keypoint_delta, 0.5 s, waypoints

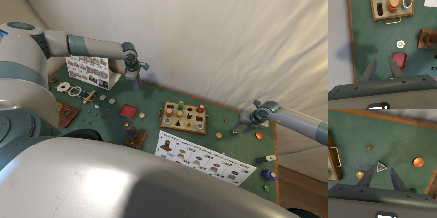R 479 750 271, 0 100 0, 93 0 -37, 57. L -169 635 526, 0 100 0, -17 0 -99, 45. Base. Camera 813, 0 87 49, 100 0 0

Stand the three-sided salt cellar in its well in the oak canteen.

R501526500 L500500500500500500500500500 B500500500
